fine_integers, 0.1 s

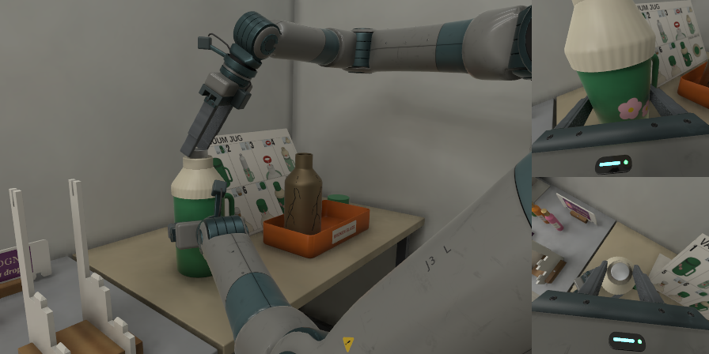R 696 -242 274, 53 0 -85, -1 -100 0, 59. L 705 -258 91, 59 -77 -24, -80 -61 0, 109. Camera 295 502 387, 31 -93 -21, -95 -31 0
69640,-24241,27370,30177,-84,8694,5904,70458,-25836,9058,18971,-9419,14867,10898

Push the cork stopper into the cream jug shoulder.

69489,-24253,27493,30191,-93,8647,6690,70455,-25840,9031,18982,-9420,14856,9904
